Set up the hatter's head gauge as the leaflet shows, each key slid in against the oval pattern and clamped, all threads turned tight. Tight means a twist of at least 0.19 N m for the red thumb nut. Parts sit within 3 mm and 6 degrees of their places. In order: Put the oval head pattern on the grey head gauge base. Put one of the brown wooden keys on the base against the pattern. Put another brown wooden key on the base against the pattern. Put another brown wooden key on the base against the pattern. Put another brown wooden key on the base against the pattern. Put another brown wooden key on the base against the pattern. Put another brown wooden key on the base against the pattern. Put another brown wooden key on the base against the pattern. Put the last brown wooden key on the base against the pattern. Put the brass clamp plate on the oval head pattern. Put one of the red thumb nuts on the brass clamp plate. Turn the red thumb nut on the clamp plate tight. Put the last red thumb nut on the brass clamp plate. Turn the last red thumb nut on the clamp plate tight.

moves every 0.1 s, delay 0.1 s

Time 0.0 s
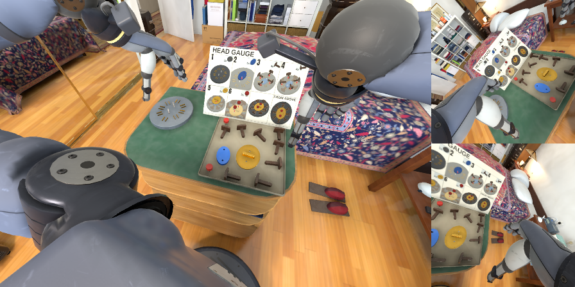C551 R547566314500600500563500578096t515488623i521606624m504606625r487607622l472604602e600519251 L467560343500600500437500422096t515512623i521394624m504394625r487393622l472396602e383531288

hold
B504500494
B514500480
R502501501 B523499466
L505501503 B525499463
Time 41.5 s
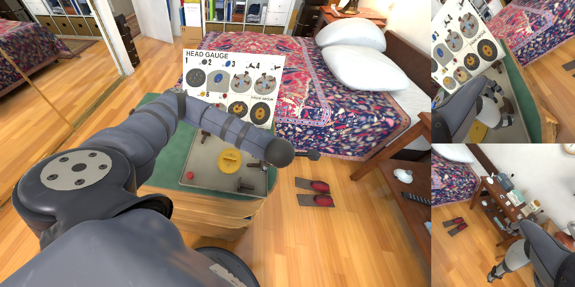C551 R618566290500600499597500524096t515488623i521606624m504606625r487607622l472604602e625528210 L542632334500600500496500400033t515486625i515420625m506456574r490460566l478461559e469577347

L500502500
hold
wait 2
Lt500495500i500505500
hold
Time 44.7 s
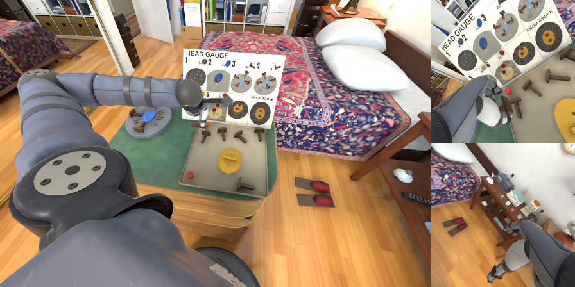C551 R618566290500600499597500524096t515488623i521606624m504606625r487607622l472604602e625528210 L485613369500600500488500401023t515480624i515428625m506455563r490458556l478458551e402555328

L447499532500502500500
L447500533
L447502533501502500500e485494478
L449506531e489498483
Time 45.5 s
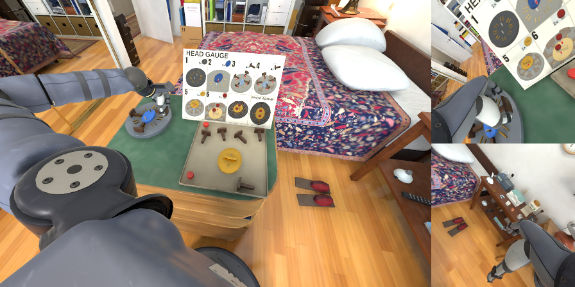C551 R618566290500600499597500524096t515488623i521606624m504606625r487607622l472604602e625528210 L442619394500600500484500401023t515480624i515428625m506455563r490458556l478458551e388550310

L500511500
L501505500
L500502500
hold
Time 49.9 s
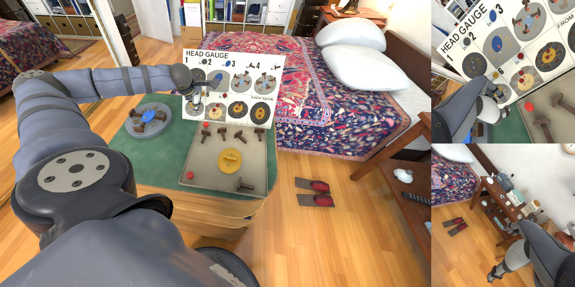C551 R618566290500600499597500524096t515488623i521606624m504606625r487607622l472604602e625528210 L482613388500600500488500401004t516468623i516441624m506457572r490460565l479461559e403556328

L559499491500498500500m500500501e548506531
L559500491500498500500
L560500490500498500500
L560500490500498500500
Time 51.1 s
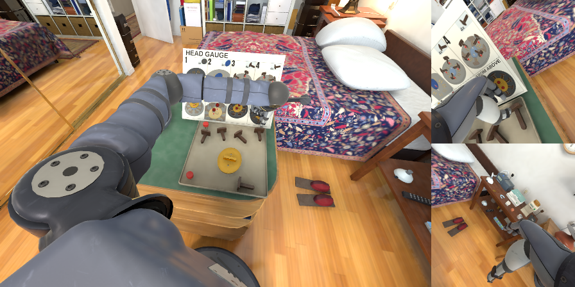C551 R618566290500600499597500524096t515488623i521606624m504606625r487607622l472604602e624528210 L547622379499600499496499400010t515471625i516435626m506457574r490460566l479461560e464566350

L500505500
L500502500
hold
hold
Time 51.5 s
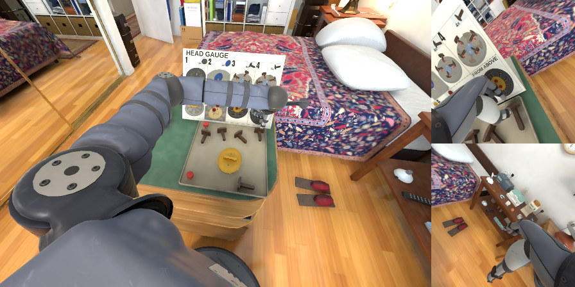C551 R618566290500600499597500524096t515488623i521606624m504606625r487607622l472604602e624528210 L547624379500600500496500400010t515471625i516435626m506457574r490460566l479461560e465567349

hold
hold
L500506500
L500513500
L499515499500501500500
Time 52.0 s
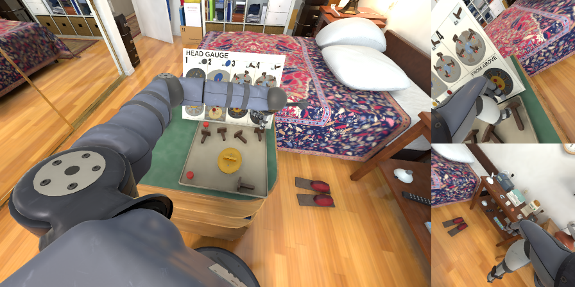C551 R618566290500600499597500524096t515488623i521606624m504606625r487607622l472604602e624528210 L547626379500600500496500400010t515471625i516435626m506457574r490460566l479461560e465568349

L499512500
L500508500
L500505500
hold
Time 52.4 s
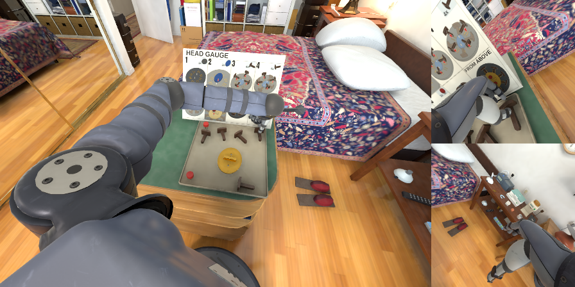C551 R618566290500600499597500524096t515488623i521606624m504606625r487607622l472604602e624528210 L547631379500600500495500400010t515471625i516435626m506457574r490460566l479461560e465570349

L500500500
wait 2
Lt500494500i500505500
L500499500500499500500
Lt500494500i500506500
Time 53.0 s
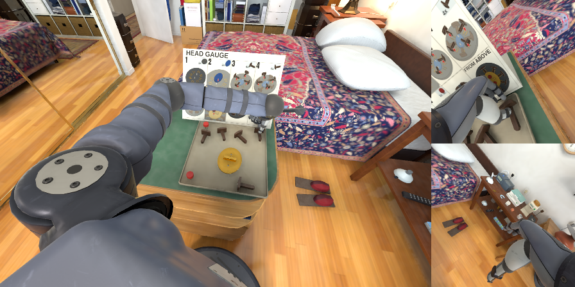C551 R618566290500600499597500524096t515488623i521606624m504606625r487607622l472604602e624528210 L547631379500600500495500400009t515470625i516436626m506457574r490460566l479461560e465571349

L500500500t500494500i500506500
Lt500495500i501506500
Lt500499499i500502499
Lt501495498i501506498m500500499l500500499
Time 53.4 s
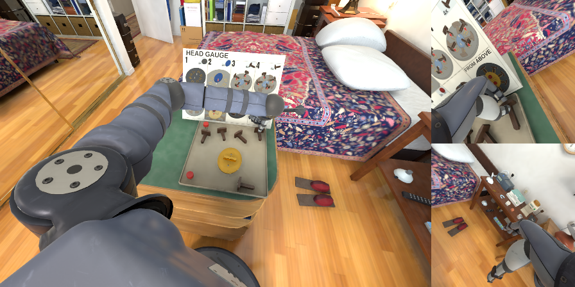C551 R618566290500600499597500524096t515488623i521606624m504606625r487607622l472604602e624528210 L547631379500600500496500400000t515464625i516442626m506457574r490460566l479461560e465571349

Lt501490496i502510496m500500497r500500497l500500497
Lt501487496i502512496l501500497
Lt501488496i502511496m500500497r500500497
L500499499m500500497r500500497l501499498
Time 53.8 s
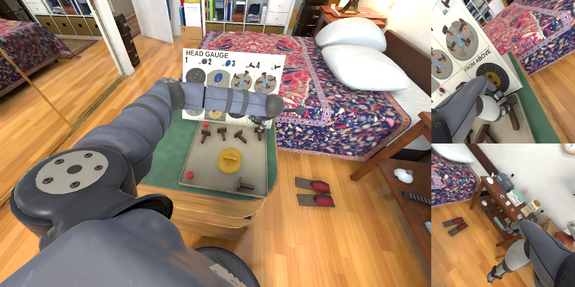C551 R618566290500600499597500524096t515488623i521606624m504606625r487607622l472604602e624528210 L547631379500600500496500400000t515463624i516443626m506456572r490460563l479461557e465571349

L500497500i502511496m500500497l500500498
L500490500m500500497r500500497l500500498
L499482500500501500500m500500497r500500497l500500498
L495469500e492484503
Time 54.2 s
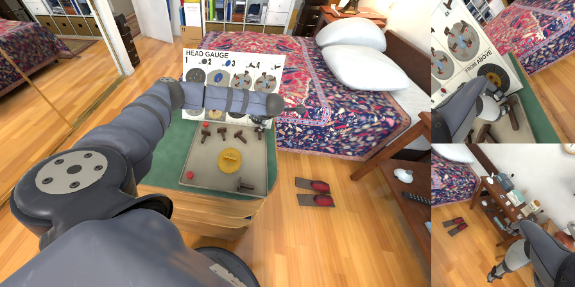C551 R618566290500600499597500524096t515488623i521606624m504606625r487607622l472604602e624528210 L547629379500600500496500400000t515463624i517443626m506456568r490460560l479460555e465570349

L487460502500501500500m500500497r500499498l500499498e485479504
L468465506e466481503
L450479509500501500500
L440490511500502500500t502489496m500499498r499499499l500499499
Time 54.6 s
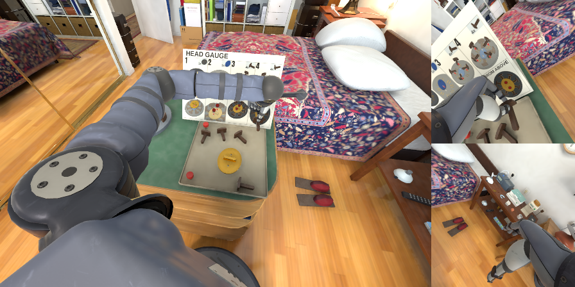C551 R618567290500600499597501524096t515488623i521606624m504606625r487607622l472604602e624528210 L539615380500600500495500400000t515463624i517443626m507456565r490459558l479459552e457563350

L438497511
L438500512500502500500
L439500512r500499499l500500499
L439500513499501501500
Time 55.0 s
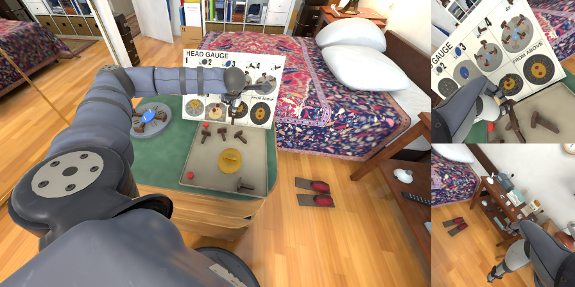C551 R618566290500600499597500524096t515488623i521606624m504606625r487607622l472604602e625528210 L513613385500600501492501400000t515463624i517443626m507455563r490458557l478458552e431561345

L439500514499502500500
L439500515
L439500515500501500500
L439500517500502500500
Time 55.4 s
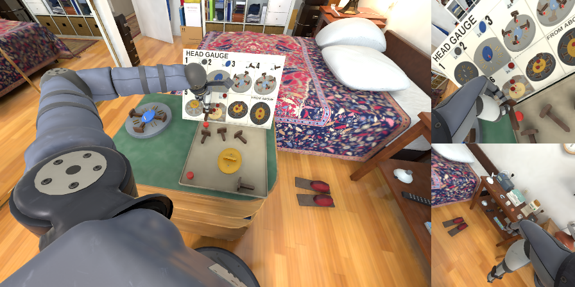C551 R618566290500600499597500524096t515488623i521606624m504606625r487607622l472604602e625528210 L486613390500600500490500401000t515463624i517443626m507455563r490458556l478458551e409557333

L440499519500502500500
L442500522500501500500
L444500526500501500500
L445500530500502500500
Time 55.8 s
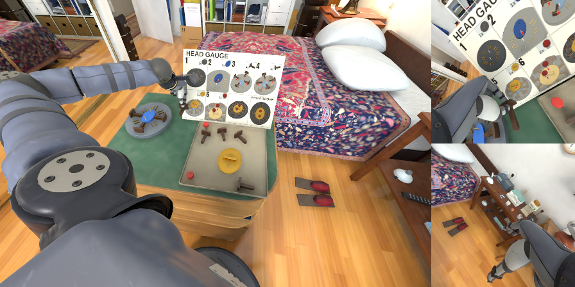C551 R618566290500600499597500524096t515488623i521606624m504606625r487607622l472604602e625528210 L460613398500600500487500401000t515463624i517443626m507455563r490458556l478458551e396553321

L448500534
L451501539501501500500
L455505540501502501500
L462514535
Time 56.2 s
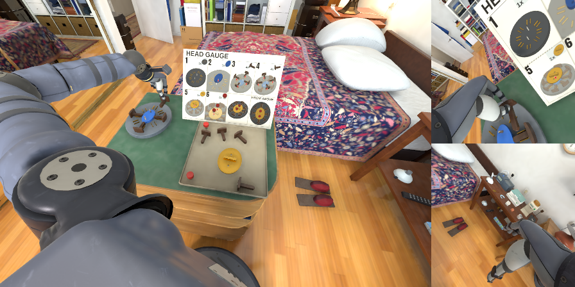C551 R618566290500600500597500524096t515488623i521606624m504606625r487607622l472604602e625528210 L437613413501600500485500401000t515463624i517443626m507455563r490458556l478458551e395552319

L472521528500501500500
L484522516
L494520505
L500512500
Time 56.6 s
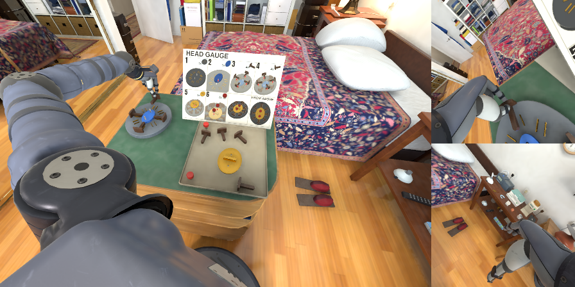C551 R618566290500600499597500524096t515488623i521606624m504606625r487607622l472604602e625528210 L423621425501600499483500401000t515463624i517443626m507455563r490458556l478458551e400555325

L501505500
L501502500
hold
hold
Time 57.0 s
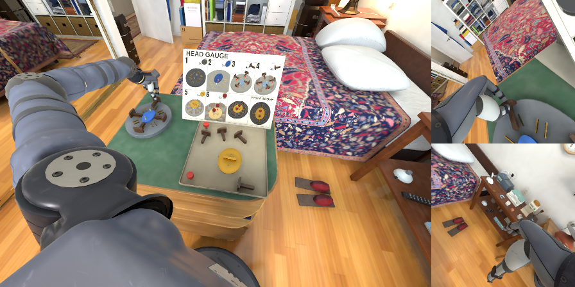C551 R618566290500600499597500524096t515488623i521606624m504606625r487607622l472604602e625528210 L423624425500600500483500401000t515463624i517443626m507455563r490458556l478458551e401556326

hold
hold
L499500499501499500500
L499502499501498500500
L499502499500498500500
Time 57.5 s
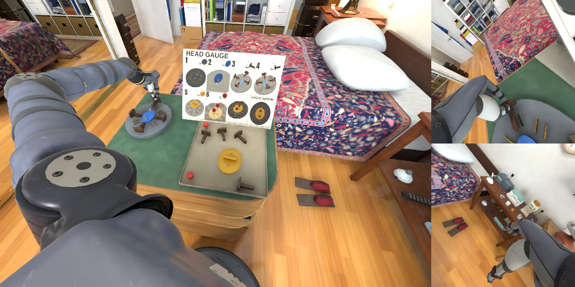C551 R618566290500600499597500524096t515488623i521606624m504606625r487607622l472604602e624528210 L423625425500600501484501401000t515463624i517443626m507455563r490458556l478458551e401556326

L500503499499498500500
L500506499
L500507499500499501500
L499505496t503489497
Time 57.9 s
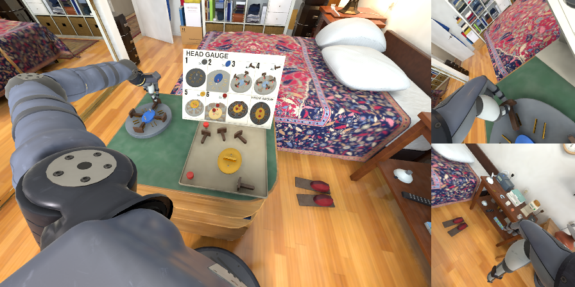C551 R618566290500600499597500524096t515488623i521606624m504606625r487607622l472604602e624528210 L423627425500600500487500401000t515463624i517443626m507455563r490458556l478458551e401556326

L499502493
L499500494
L500500497
L500500499
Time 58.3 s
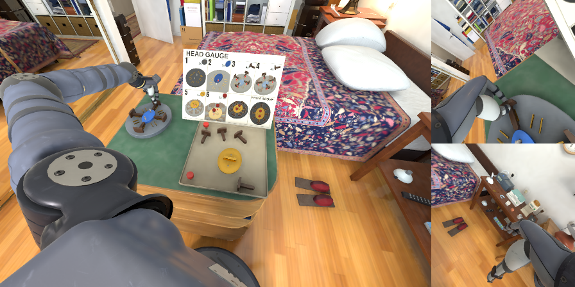C551 R618566290500600499597500524096t515488623i521606624m504606625r487607622l472604602e625528210 L423628423500600500487500401000t516463624i517443625m507455563r490458556l478458551e400556325

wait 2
Lt502491497i501509497
L500500499500499500500t500497499i500503499
Lt500501500i500499500
L500500500500500500500t500502500i500498500
